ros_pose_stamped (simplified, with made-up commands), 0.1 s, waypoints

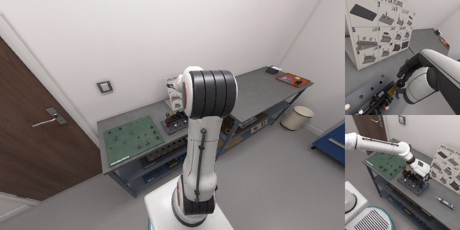R 568 -317 157, -2 1 -100, 42 -91 -2, 30, tips 22 41 177, 34 92 178, 8 92 178, -14 58 93, -31 56 82. Base. Head -28 45. Camera 13 117 745, 63 -34 -70, -47 -88 0
pose: {position: {x: 0.5681, y: -0.3165, z: 0.1567}, orientation: {x: -0.976, y: -0.216, z: 0.008, w: 0.007}}
gripper: {position: 0.0302}
thumb: {thumb_x: 0.0215, thumb_y: 0.0406, thumb_z: 0.1770}
index: {index_x: 0.0340, index_y: 0.0920, index_z: 0.1779}
middle: {middle_x: 0.0084, middle_y: 0.0921, middle_z: 0.1778}
ring: {ring_x: -0.0143, ring_y: 0.0579, ring_z: 0.0926}
little: {little_x: -0.0305, little_y: 0.0563, little_z: 0.0819}
base: {forward: 0.0000, left: 0.0000, turn_left: 0.000}
head: {pan: -0.493, tilt: 0.778}

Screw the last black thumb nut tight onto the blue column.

pose: {position: {x: 0.5683, y: -0.3166, z: 0.1574}, orientation: {x: -0.948, y: -0.317, z: 0.001, w: 0.005}}
gripper: {position: 0.0304}
thumb: {thumb_x: 0.0219, thumb_y: 0.0397, thumb_z: 0.1762}
middle: {middle_x: 0.0084, middle_y: 0.0913, middle_z: 0.1778}
ring: {ring_x: -0.0143, ring_y: 0.0568, ring_z: 0.0938}
little: {little_x: -0.0303, little_y: 0.0564, little_z: 0.0834}
base: {forward: -0.0003, left: -0.0001, turn_left: 0.000}
head: {pan: -0.492, tilt: 0.778}
